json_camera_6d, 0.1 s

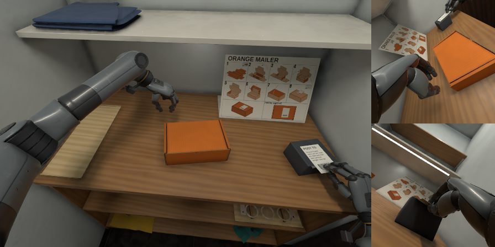R 489 155 569, -14 -39 91, -5 -91 -40, 0, tips 17 38 123, 24 52 125, 6 52 125, -13 40 61. L -82 -62 693, 1 70 72, -99 11 -9, 25, tips 16 -26 123, 25 -68 125, 6 -67 125, -13 -40 67. Base. Head 0 46. Camera 597, 0 -70 -72
{"right": {"position": [0.489, 0.155, 0.569], "rotation": [-0.989, 0.106, -0.105, -0.055, -0.914, -0.403], "gripper": 0.000, "thumb": [0.017, 0.038, 0.123], "index": [0.024, 0.052, 0.125], "middle": [0.006, 0.052, 0.125], "ring": [-0.013, 0.040, 0.061]}, "left": {"position": [-0.082, -0.062, 0.693], "rotation": [0.141, 0.710, -0.690, -0.990, 0.109, -0.090], "gripper": 0.025, "thumb": [0.016, -0.026, 0.123], "index": [0.025, -0.068, 0.125], "middle": [0.006, -0.067, 0.125], "ring": [-0.013, -0.040, 0.067]}, "base": [0.000, 0.000, 0.000], "head": [-0.001, 0.799]}

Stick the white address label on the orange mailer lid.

{"right": {"position": [0.489, 0.141, 0.550], "rotation": [-0.990, 0.100, -0.100, -0.052, -0.914, -0.402], "gripper": 0.000, "thumb": [0.018, 0.047, 0.121], "index": [0.024, 0.047, 0.123], "middle": [0.006, 0.048, 0.122], "ring": [-0.013, 0.041, 0.058]}, "left": {"position": [-0.082, -0.062, 0.693], "rotation": [0.141, 0.710, -0.690, -0.990, 0.109, -0.090], "gripper": 0.025, "thumb": [0.016, -0.026, 0.123], "index": [0.025, -0.068, 0.125], "middle": [0.006, -0.068, 0.125], "ring": [-0.013, -0.040, 0.067]}, "base": [0.000, 0.000, 0.001], "head": [-0.001, 0.799]}
